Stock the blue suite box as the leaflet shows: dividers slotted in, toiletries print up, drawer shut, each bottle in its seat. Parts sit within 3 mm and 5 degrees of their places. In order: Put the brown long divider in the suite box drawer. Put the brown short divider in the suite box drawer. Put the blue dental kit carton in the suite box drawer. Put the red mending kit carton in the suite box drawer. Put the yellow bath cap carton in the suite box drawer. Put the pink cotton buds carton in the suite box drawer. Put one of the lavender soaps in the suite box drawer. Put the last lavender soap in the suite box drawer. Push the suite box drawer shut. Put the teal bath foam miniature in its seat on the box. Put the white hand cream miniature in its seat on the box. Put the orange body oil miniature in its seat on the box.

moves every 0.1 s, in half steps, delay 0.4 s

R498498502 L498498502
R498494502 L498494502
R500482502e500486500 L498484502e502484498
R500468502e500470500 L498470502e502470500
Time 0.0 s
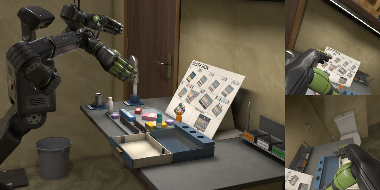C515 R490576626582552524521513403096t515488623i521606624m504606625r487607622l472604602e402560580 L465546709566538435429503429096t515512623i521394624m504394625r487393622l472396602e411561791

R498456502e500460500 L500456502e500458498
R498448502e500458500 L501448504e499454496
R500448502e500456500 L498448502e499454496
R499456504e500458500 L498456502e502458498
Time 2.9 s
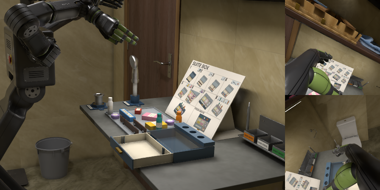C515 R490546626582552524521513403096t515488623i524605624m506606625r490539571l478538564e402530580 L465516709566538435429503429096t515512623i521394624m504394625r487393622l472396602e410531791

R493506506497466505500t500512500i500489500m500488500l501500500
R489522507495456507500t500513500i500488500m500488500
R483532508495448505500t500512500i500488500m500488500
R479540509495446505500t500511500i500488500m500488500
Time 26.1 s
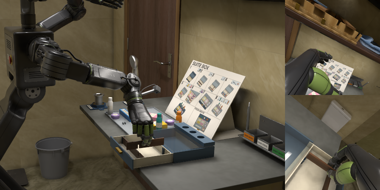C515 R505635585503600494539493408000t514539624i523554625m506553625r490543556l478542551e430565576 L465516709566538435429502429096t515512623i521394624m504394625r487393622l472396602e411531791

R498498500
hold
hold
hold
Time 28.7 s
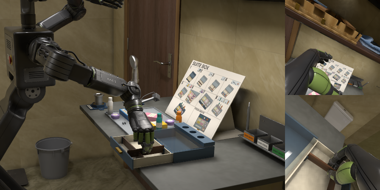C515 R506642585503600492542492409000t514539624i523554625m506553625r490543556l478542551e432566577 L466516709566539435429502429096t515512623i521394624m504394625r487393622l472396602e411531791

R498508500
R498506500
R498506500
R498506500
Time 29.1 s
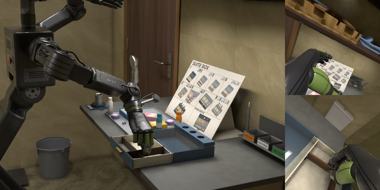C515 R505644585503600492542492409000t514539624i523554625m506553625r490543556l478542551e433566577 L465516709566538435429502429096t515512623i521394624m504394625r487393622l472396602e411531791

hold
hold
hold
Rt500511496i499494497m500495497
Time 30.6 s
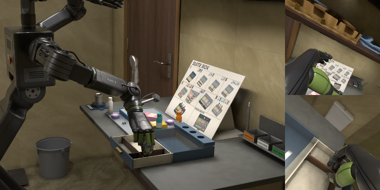C515 R505642585503600492542492409014t514532624i523561625m506561625r490542558l478540553e432565577 L466516709566539435429502429096t515512623i521394624m504394625r487393622l472396602e411531791

R498498500
Rr500500501l500500502
Rr500499501l500500501
Rt500495502i500506502m500497498
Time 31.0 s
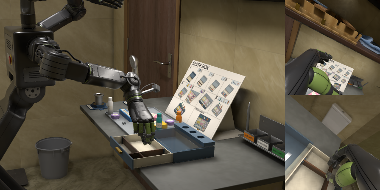C515 R505633585503600492542492409015t515532624i523562625m506562625r490542563l478540557e429565575 L465516709566538435429503429096t515512623i521394624m504394625r487393622l472396602e411531791

Rt500482503i499521503m499486486
Rt500467501i498534501m500480467
Rt501464498i495534497m501488460r500500501l501500501
Rt501472496i495523495m501497468
Rt500485497i494511497m501501483
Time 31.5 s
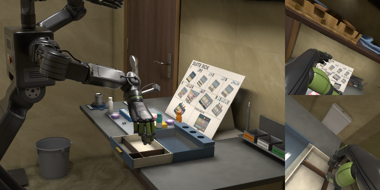C515 R505634585503600492542492409016t515531624i523563626m506561624r490541565l478540559e429565576 L465516709566539435429502430096t515512623i521394624m504394625r487393622l472396602e411531791

Rm500500492
hold
hold
hold
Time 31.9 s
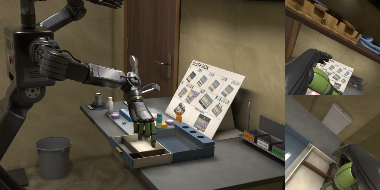C515 R505634585503600492542492409064t515494625i519602625m506544582r490540566l479539559e429565576 L465516709566539435429502429096t515512623i521394624m504394625r487393622l472396602e411531791

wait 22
R495492524500492500500t500510502i500484502
R492486547500482500500t500512502i500482502
R491480568500472500500t500514501i500485501
R490476580502466502500t500511500i500489500
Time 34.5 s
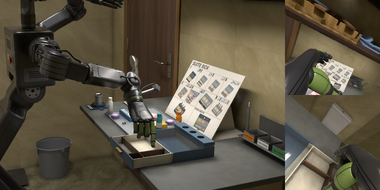C515 R505634585503600492542492409072t515488623i515606624m506544574r490540566l479539560e429565576 L465516709566539435429502429096t515512623i521394624m504394625r487393622l472396602e411531791

R490478591502462502500t500509500i500489500
R490480599502460500500t500511500i500489500
R488484601502458502500t500510500i500496500
R490488601502458502500t500509500i500497500
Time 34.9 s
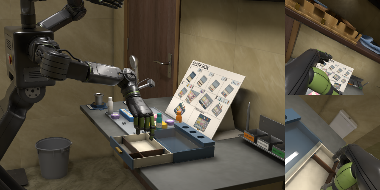C515 R504631596504600493556492417050t515501625i515588626m506544574r490540566l479539560e429565576 L465516709566539435429502429096t515512623i521394624m504394625r487393622l472396602e411531791

R489492603502458502500t500499499i500496499
R486494602502458502500t501503499i501490498m500500498r500500498l500500499
R486498600502458500500t500501500i500498500m501500500r500500499l500499500
R486500600502458500500t500509499i500494499m500500499r500500499l500500499
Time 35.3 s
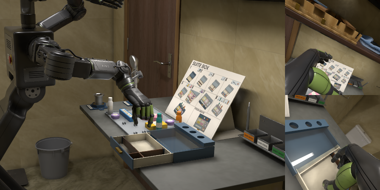C515 R503627618504600495578494438032t515514625i515577626m506544574r490540566l479539560e432565577 L465516709566538435429502429096t515512623i521394624m504394625r487393622l472396602e411531791

R484502602502460502500t499502500i499505501m500500501r500500501l500500501
R482502601502460502500t500501500e553506535
R482504601502460502500e552504539
R482506601502462500500e555502543
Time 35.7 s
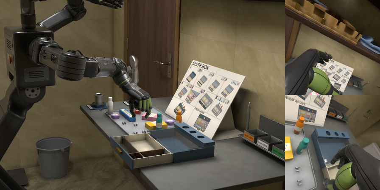C515 R500627640505600498594494466026t515516624i516571625m507544573r490540565l479539559e441567581 L466516709566539435429502429096t515512623i521394624m504394625r487393622l472396602e411531791

R478510600500462502500e554508549
R477510598500462502500
R475514596500464502500
R474516594500468500500
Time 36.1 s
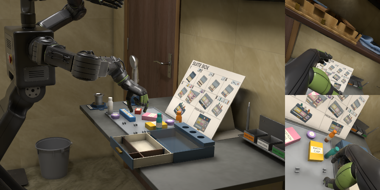C515 R497628663504600500600496496026t515519624i515575625m506544574r490540566l479539560e452568588 L466516709566538435429503429096t515512623i521394624m504394625r487393622l472396602e411531791

R476518582500472500500
R478518567500478500500
R483520543502486500500e518510535
R488522521502494500500e510504516
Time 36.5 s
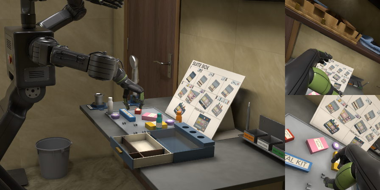C515 R493632685503600501597497524026t515519624i515575625m506544574r490540566l479539560e464571600 L465516709566539435429502429096t515512623i521394624m504394625r487393622l472396602e411531791

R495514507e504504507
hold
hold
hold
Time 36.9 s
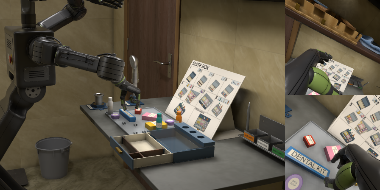C515 R489637697503600501593497538026t515519624i515575625m506544574r490540566l479539560e471574611 L466516710566538435429502429096t515512623i521394624m504394625r487393622l472396602e411531790

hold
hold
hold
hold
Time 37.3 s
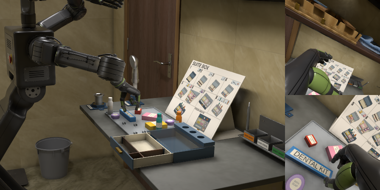C515 R489638698502600502593497538026t515519624i515575625m506544574r490540566l479539560e472575612 L465516709566539435429503429096t515512623i521394624m504394625r487393622l472396602e411531790

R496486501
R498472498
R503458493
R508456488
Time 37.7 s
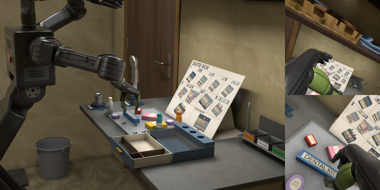C515 R489638698502600502593497538026t515519624i515575625m506544574r490540566l479539560e472575612 L465516709566539435429502429096t515512623i521394624m504394625r487393622l472396602e411531790

R517486478
R522524470498500500500
R515538478
R505534493
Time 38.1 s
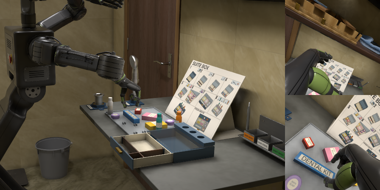C515 R489632696502600502593497538026t515519624i515575625m506544574r490540566l479539560e471573611 L465516709566538435429502429096t515512623i521394624m504394625r487393622l472396602e411531790

R498520500
R496504501500500498500
hold
hold
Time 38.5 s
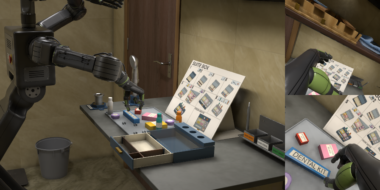C515 R494636691502600501593498538026t515519624i515575625m506544574r490540566l479539560e468573606 L466516709566539435429503429096t515512623i521394624m504394625r487393622l472396602e411531790

R498510500
R498522500
R498526500
R498524502
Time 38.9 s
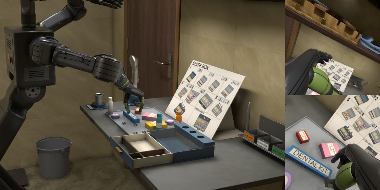C515 R493638691503600501593497538026t515519624i515575625m506544574r490540566l479539560e468574606 L465516709566538435429502429096t515512623i521394624m504394625r487393622l472396602e411531791

R498520502
R496514501
R496506501
R498500500
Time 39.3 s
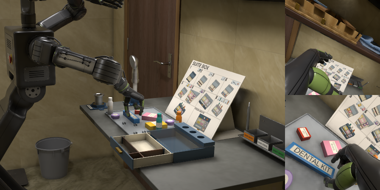C515 R494643691503600501593497538026t515519624i515575625m506544574r490540566l479539560e468576607 L466516709566539435429502429096t515512623i521394624m504394625r487393622l472396602e411531791

hold
hold
R498498500t500505500i500495500
R498500500
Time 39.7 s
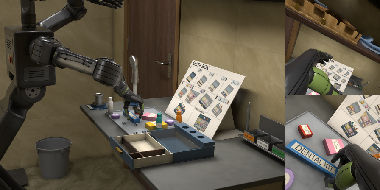C515 R494646691503600501593497538026t515519624i515575625m506544574r490540566l479539560e468578608 L465516709566539435429502429096t515512623i521394624m504394625r487393622l472396602e411531791

Rt500505500i500494500
Rt500504500i500494500
Rt500503500i500494500
Rt500503500i500494500
Rt500502500i500496499
Rt500508498i501491497m500500498r500500498l500500498
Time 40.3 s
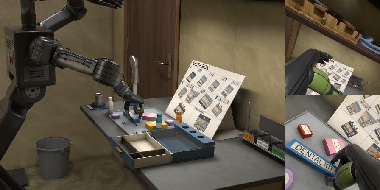C515 R494646691503600501593497538019t515523624i515571626m506544574r490540566l479539560e468578608 L465516709566539435429502429096t515512623i521394624m504394625r487393622l472396602e411531791

Rt501515496i502485495m500500497r500500497l501500497
R498496500t502518495i503484495m500500497
R498482500t501518495m500500497r500500497l501501497e502486498
R499468494i503484495m500500497r500500497
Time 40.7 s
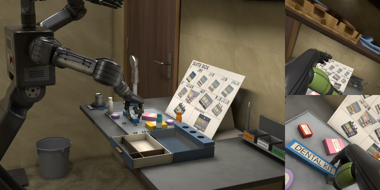C515 R494646691503600501593497538016t515525625i515567626m506544574r490540566l479539560e468578608 L465516709566539435429502429096t515512623i521394624m504394625r487393622l472396602e411531791

R500462471m500500497l500500498
R500462447m500500497r500500497l500500498
R499466422498500498500
R498470404496500499500t502517496m500500497r500501497l500501498
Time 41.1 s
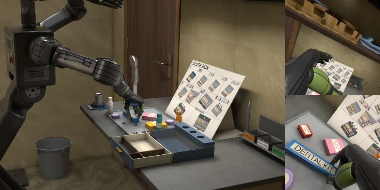C515 R494645691503600501593497538014t515526624i516565625m506544571r490540563l479540557e469577607 L466516709566539435429502429096t515512623i521394624m504394625r487393622l472396602e411531791

R497474396496500499500
R495478397496500499500m500500497r500501498l500501498
R495480397496498499500
R494482395496498499500
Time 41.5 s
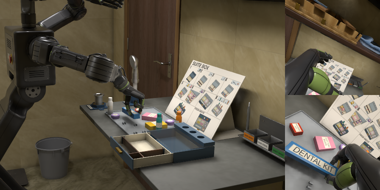C515 R494638680503600500593497538013t515526624i516565625m507544567r490540560l479540554e461572596 L466516709566538435429502430096t515512623i521394624m504394625r487393622l472396602e411531791

R492482395496500499500m500501499r499501499l500501499e393488453
R490484396
R490484394498500498500
R490484394495500497500
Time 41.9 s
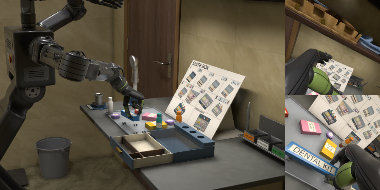C515 R494633657504600497592497538013t515526624i516565625m507544564r490541557l478541552e440567580 L465516709566538435429503430096t515512623i521394624m504394625r487393622l472396602e411531791

R492486393495500497500e421478494
R492486395496500499500e430478498
R490488396496500499500t503517495r500501499e443476503
R491488397496500499500e449478503
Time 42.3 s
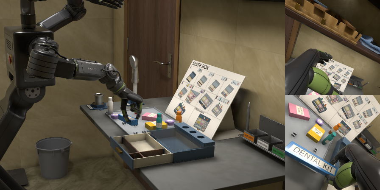C515 R492630633505600494592497539014t515526624i516565625m507545563r490542556l478542551e416563572 L465516709566539435429502430096t515512623i521394624m504394625r487393622l472396602e411531791

R495490407496500499500e466486504
R496496421496500499500e474496502
R496508448
R498514472
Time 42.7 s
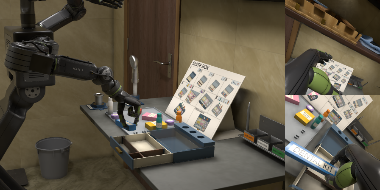C515 R490627609507599491592497539014t515526624i516565625m507545563r490542556l478542551e400558571 L465516709566538435429503430096t515512623i521394624m504394625r487393622l472396602e411531791

R499510488
hold
hold
hold
